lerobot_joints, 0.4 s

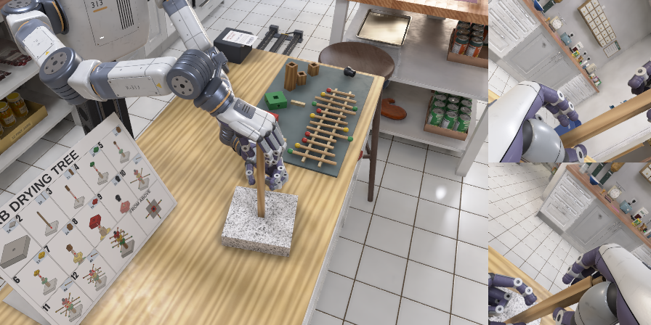R joints 91 14 -63 40 72 -61 -5, 812 -117 265, 16 8 -98, 88 44 18, 32, tips 15 23 124, 21 70 125, 4 70 125, -12 70 121, -28 73 109. L joints 51 -6 -42 50 -54 -16 172, 804 -100 157, 55 -83 4, -83 -55 1, 32, tips 15 -23 124, 23 -70 125, 7 -70 125, -10 -40 66, -21 -39 60. Torso joints 695. Base. Camera 1229 -622 882, -48 52 -70, 73 68 1
{"right_j1.pos": 90.6, "right_j2.pos": 14.2, "right_j3.pos": -62.7, "right_j4.pos": 39.6, "right_j5.pos": 72.2, "right_j6.pos": -60.5, "right_j7.pos": -4.6, "right_grip.pos": 34, "right_thumb_x.pos": 14.9, "right_thumb_y.pos": 23.1, "right_thumb_z.pos": 124.2, "right_index_x.pos": 20.9, "right_index_y.pos": 70.4, "right_index_z.pos": 125.2, "right_middle_x.pos": 4.1, "right_middle_y.pos": 70.3, "right_middle_z.pos": 125.4, "right_ring_x.pos": -12.1, "right_ring_y.pos": 70.4, "right_ring_z.pos": 121.4, "right_little_x.pos": -27.8, "right_little_y.pos": 72.6, "right_little_z.pos": 109.1, "left_j1.pos": 50.7, "left_j2.pos": -5.7, "left_j3.pos": -41.5, "left_j4.pos": 49.6, "left_j5.pos": -53.7, "left_j6.pos": -15.6, "left_j7.pos": 172.5, "left_grip.pos": 33, "left_thumb_x.pos": 15.5, "left_thumb_y.pos": -23.4, "left_thumb_z.pos": 124.4, "left_index_x.pos": 23.4, "left_index_y.pos": -69.7, "left_index_z.pos": 125.1, "left_middle_x.pos": 6.7, "left_middle_y.pos": -70.2, "left_middle_z.pos": 125.1, "left_ring_x.pos": -10.2, "left_ring_y.pos": -40.1, "left_ring_z.pos": 65.9, "left_little_x.pos": -21.2, "left_little_y.pos": -39.3, "left_little_z.pos": 59.5, "t1.pos": 695.1, "forward.pos": 0.0, "left.pos": 0.0, "turn_left.pos": 0.0}

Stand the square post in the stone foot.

{"right_j1.pos": 90.5, "right_j2.pos": 14.7, "right_j3.pos": -62.8, "right_j4.pos": 40.7, "right_j5.pos": 72.0, "right_j6.pos": -60.8, "right_j7.pos": -3.8, "right_grip.pos": 28, "right_thumb_x.pos": 14.9, "right_thumb_y.pos": 28.1, "right_thumb_z.pos": 124.2, "right_index_x.pos": 21.0, "right_index_y.pos": 66.4, "right_index_z.pos": 125.2, "right_middle_x.pos": 4.1, "right_middle_y.pos": 65.3, "right_middle_z.pos": 125.4, "right_ring_x.pos": -12.1, "right_ring_y.pos": 65.4, "right_ring_z.pos": 121.4, "right_little_x.pos": -27.8, "right_little_y.pos": 67.6, "right_little_z.pos": 109.1, "left_j1.pos": 50.7, "left_j2.pos": -5.7, "left_j3.pos": -41.5, "left_j4.pos": 49.7, "left_j5.pos": -53.6, "left_j6.pos": -15.6, "left_j7.pos": 172.5, "left_grip.pos": 33, "left_thumb_x.pos": 15.7, "left_thumb_y.pos": -23.5, "left_thumb_z.pos": 124.4, "left_index_x.pos": 23.4, "left_index_y.pos": -69.5, "left_index_z.pos": 125.1, "left_middle_x.pos": 6.8, "left_middle_y.pos": -70.1, "left_middle_z.pos": 125.1, "left_ring_x.pos": -10.3, "left_ring_y.pos": -40.2, "left_ring_z.pos": 65.3, "left_little_x.pos": -21.6, "left_little_y.pos": -39.2, "left_little_z.pos": 59.6, "t1.pos": 695.1, "forward.pos": 0.0, "left.pos": 0.0, "turn_left.pos": 0.0}
